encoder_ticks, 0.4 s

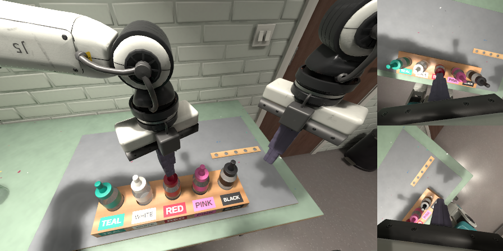R joints 142 60 -120 132 -61 87 -56, 308 -239 203, 0 0 -100, -87 -50 0, 0. L joints 118 14 -100 110 -65 78 -69, 334 0 174, 1 -1 -100, 34 -94 2, 0. Torso joints 334. Base. Camera 149 -14 490, 71 -13 -69, -18 -98 0
3663,2731,678,3546,1349,3038,1410,0,3395,2213,909,3305,1304,2935,1266,0,334,0,0,2048

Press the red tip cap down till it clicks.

3664,2731,679,3543,1352,3040,1408,0,3402,2205,903,3299,1317,2937,1260,0,333,0,0,2048
